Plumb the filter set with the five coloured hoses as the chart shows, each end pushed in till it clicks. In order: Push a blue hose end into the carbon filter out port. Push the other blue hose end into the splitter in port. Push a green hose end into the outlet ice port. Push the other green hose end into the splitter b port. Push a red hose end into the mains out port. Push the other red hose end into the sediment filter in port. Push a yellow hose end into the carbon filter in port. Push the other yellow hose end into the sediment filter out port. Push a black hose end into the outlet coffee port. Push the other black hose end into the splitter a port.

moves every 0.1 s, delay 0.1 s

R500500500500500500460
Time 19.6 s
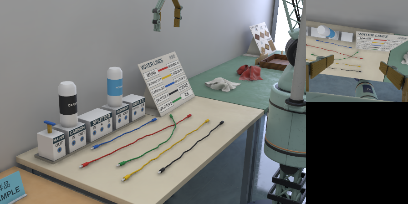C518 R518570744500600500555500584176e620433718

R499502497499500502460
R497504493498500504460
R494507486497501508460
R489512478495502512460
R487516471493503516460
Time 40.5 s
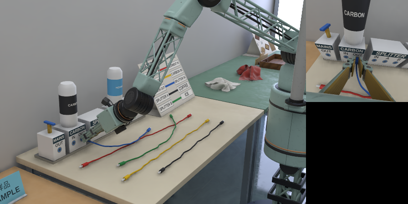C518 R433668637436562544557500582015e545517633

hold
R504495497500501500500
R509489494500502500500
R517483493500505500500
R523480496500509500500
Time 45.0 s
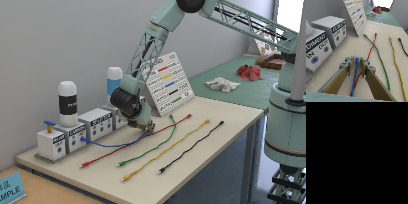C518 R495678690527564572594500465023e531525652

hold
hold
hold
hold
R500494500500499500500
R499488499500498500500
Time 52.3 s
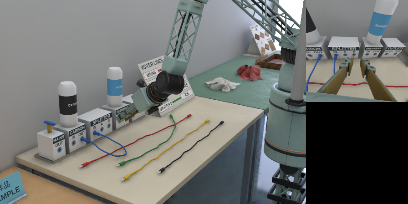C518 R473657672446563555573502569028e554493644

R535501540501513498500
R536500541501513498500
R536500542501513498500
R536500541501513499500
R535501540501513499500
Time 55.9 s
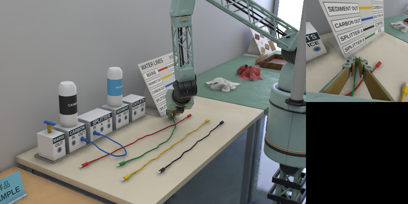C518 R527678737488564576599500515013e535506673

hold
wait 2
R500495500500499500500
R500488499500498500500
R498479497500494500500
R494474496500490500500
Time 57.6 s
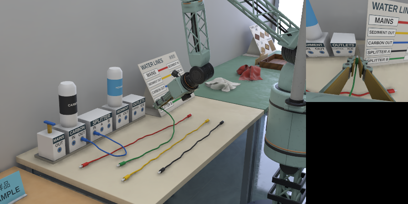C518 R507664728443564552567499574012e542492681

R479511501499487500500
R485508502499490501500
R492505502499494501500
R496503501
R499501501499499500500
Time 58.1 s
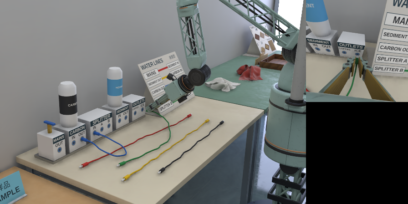C518 R500667728436564543556500583012e538496689

hold
hold
hold
R499500500
R497500501502500502500
R496500502503500504500
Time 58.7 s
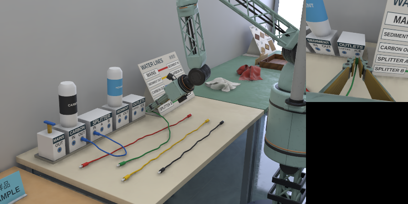C518 R499667728436564542555500583012e537497691

R495500503
R496500503
R496500503
R495500503
R495500503
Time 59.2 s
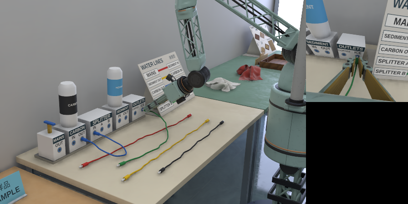C518 R497667730434561544555500583012e536499691

R494500504
R493500504
R493500504
R493500505
R491500506
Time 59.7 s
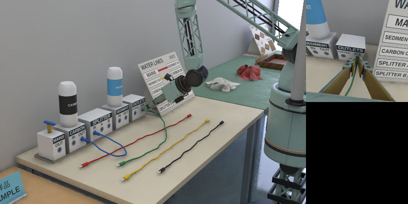C518 R496667731435562543555500583012e537497693

R490500506
R490500506
R492500505501500502500
R495499503
R497499501
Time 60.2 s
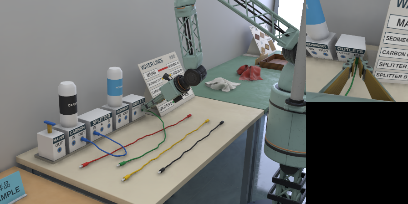C518 R494668732435563543555500584012e537497694

R499499500
R501499499
R502499499
R503499498
hold
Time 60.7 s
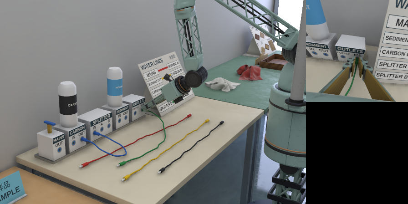C518 R495668732434561544555500584012e535499693

hold
R502499499
R500499500
R498499501
R497499502
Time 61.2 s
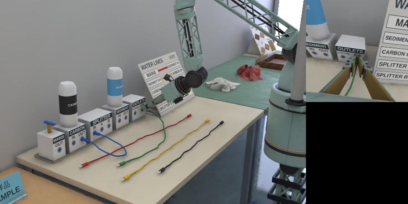C518 R495667732434561544555500583012e536499693

R495499503
R494500503
R494500503
R495500502
R497500501
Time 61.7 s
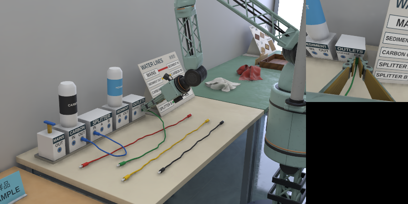C518 R495667732434562543555500584012e536498694

R499500500
hold
hold
R499499500500500500516
hold
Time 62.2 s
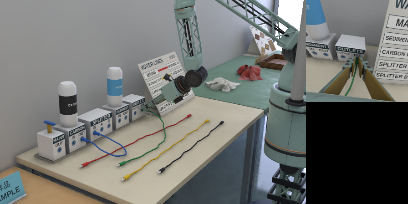C518 R495667732434561544555500583012e536499693

hold
hold
hold
hold
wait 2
R501498500
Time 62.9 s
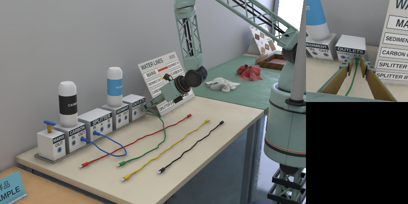C518 R494667732434561544555500584028e536498693

R504493498499500498500
R506486493498497496500
R507480486497493495500
R505480476497489495500
R501483464497486495500
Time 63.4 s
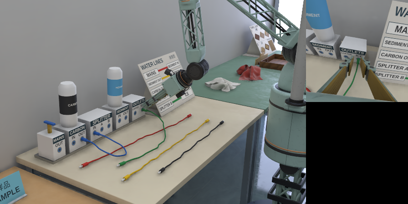C518 R497660726434566536547499588028e544486694

R495489455497483496500
R492496449498482497500
R490500446499481498500
R489500444499481499500
R489500445498481499500
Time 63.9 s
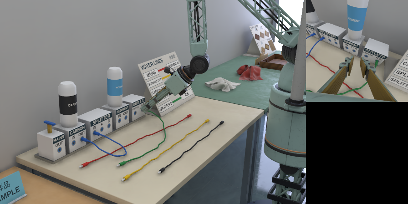C518 R493657699430569515519498598028e550480686

R489500444498481499500
R489500445498480500500
R489499445498480500500
R489500445498480499500
R489500444498480499500
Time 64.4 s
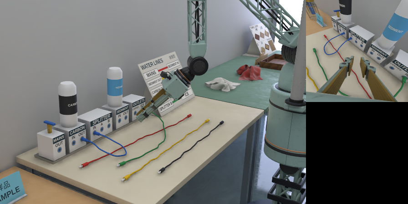C518 R488657673429570494490498599028e552480679

R489499445498480499500
R489500445498480499500
R489500445498480499500
R489502445498481500500
R489505446497481501500
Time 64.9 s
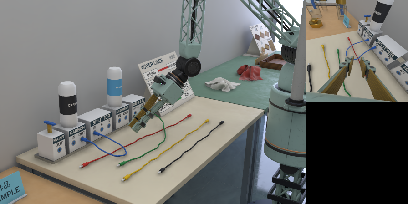C518 R482658644436571472458498591028e554480673

R490510447496480502500
R491514452496481503500
R493515458495483504500
R494513466495486503500
R495511476495489502500
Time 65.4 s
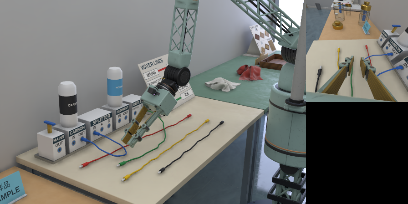C518 R478664618444567451433498574028e548489667

R498506485496492502500
R499504493498495501500
R500502497
R500500499499499500500
hold
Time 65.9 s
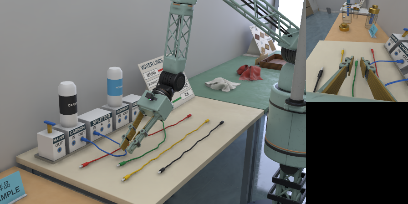C518 R477666613448565444427499568028e543495667

hold
R498505499
R497510498
R495518496
R495522495
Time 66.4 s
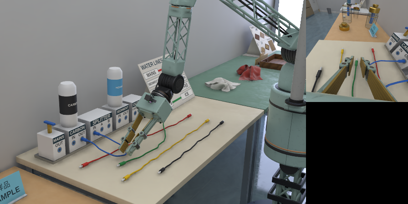C518 R476669612448564444426500567028e542498666

R496523496
R497517498499500501500
R498510499
R499505499500500500500
hold
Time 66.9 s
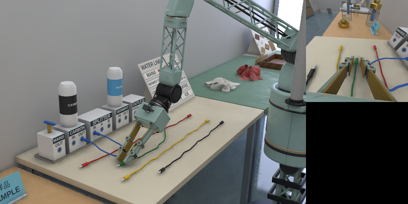C518 R474678610448564443426500567028e536507664

hold
hold
R500500500500500500471
hold
hold
hold
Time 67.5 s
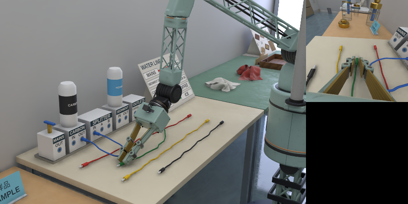C518 R474678610448564443426500567013e536507664

hold
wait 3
R500495501500501500500
R500488502500502500500
R500479505500506500500
R500473509500511500500
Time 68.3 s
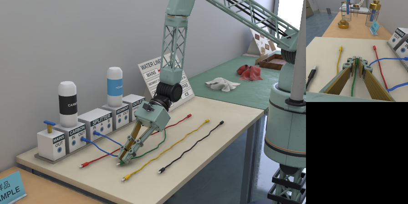C518 R474675611447564444428500569012e539503664

R500471516501516500500
R498472522501518500500
R498478526501520500500
R498484528501520500500
R498491528502521501500
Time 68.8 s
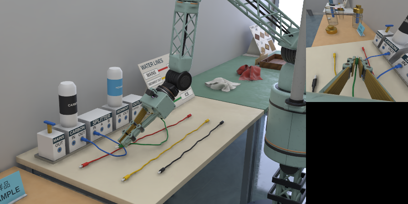C518 R474661622434564461450502587012e549490661

R497498529502521501500
R497500528502521501500
R497500529502521501500
R499500529502521500500
R499501529502521500500
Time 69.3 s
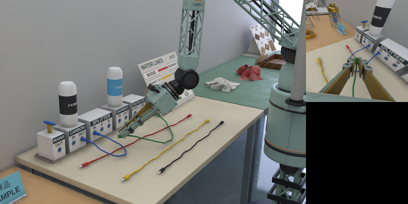C518 R472660637424564486482502598012e552489655

R498501528502522500500
R497500529502522501500
R497501529502521500500
R495503530502521500500
R492507531502521500500
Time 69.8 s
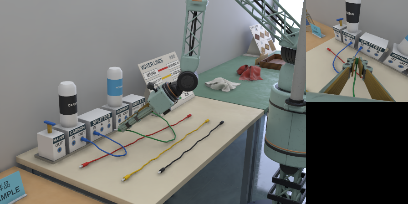C518 R471660651424564510515501599012e554489651

R488511532502520500500
R486513532501519500500
R486513529501517501500
R489510522501513501500
R491507515501509501500
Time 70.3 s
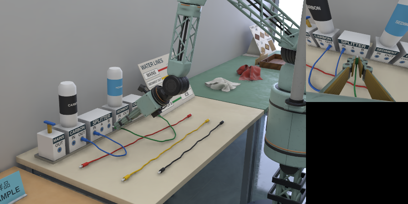C518 R465665667432564535547501588012e549496649

R495504509501505500500
R497503504501502500500
hold
R500500500
hold
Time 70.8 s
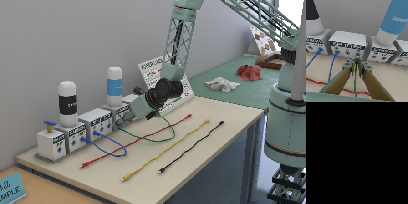C518 R462667671435564542554500584012e547500649

hold
hold
R498500501
R496500502499501500500
R495500503
R496500503
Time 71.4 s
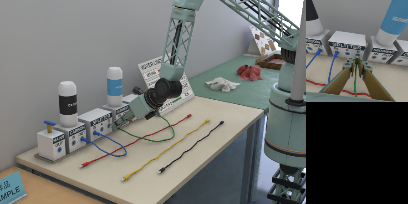C518 R461667672436564542555500583012e546500650

R496500503
R496500503
R496499503
R495499503
R494499504
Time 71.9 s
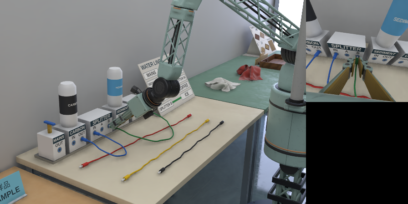C518 R459667673436564542555500584012e545500651

R494500504
R494500504
R494500504
R492500504
R491500505
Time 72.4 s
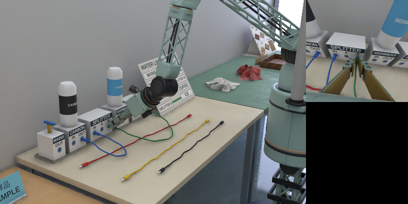C518 R458667674436565542555500584012e545500653

R490500506
R491500505
hold
R495500503
R497500501
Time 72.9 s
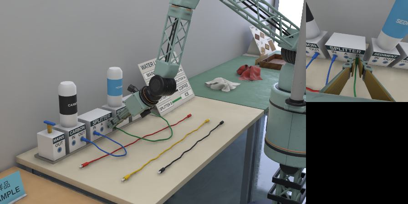C518 R457667675437566541555500584012e545500654

R498500500
R500500499
R501500499
R502500499
hold
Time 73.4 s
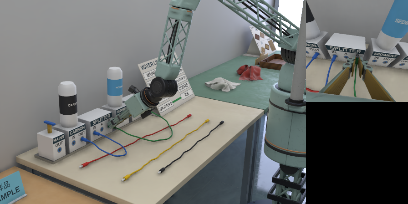C518 R457667675435563542555501584012e544501653

hold
R500499500500500499517
R499500500
hold
R501499499
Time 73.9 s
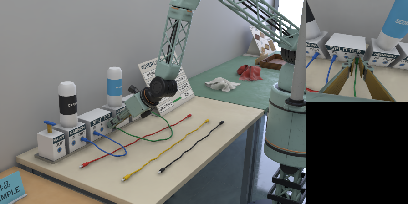C518 R457667675436564542555500584029e544501653

R505494498
R508489494500499500500
R512484488500495500500
R514481483500491500500
R510482478500487500500
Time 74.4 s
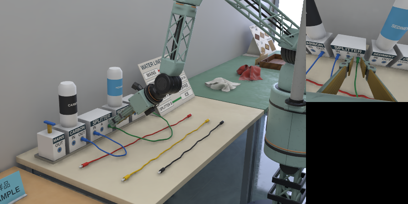C518 R461662671433564538550500587029e548496652

R503487475500484499500
R495494473500482499500
R491498472500481500500
R488501472499481500500
R488501473499481500500
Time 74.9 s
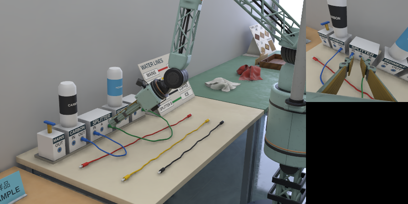C518 R460657655424564516519499598029e552489655

R488500473499480500500
R488501472498480499500
R488501472498480499500
R487500473498480500500
R487501473498479500500
